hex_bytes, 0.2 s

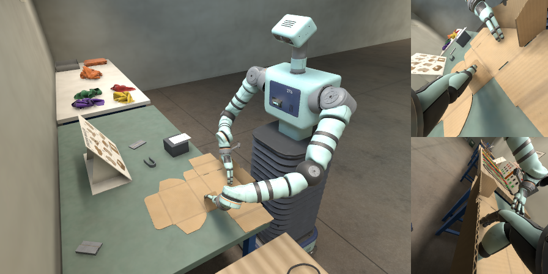R 88 782 950, 0 100 -1, 5 -1 -100, 79, tips 13 -5 105, 18 85 105, 3 87 104. L 26 773 705, 0 100 0, 53 0 -85, 27, tips 47 -87 62, 23 -121 81, 4 -132 78. Base. Camera 1576, -2 50 87, 100 4 0

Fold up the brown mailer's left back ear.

8008008008008008000577F47F87F48008008008047F380580B7A48937FD809800AAB8008008008008008007FB80480F800800800
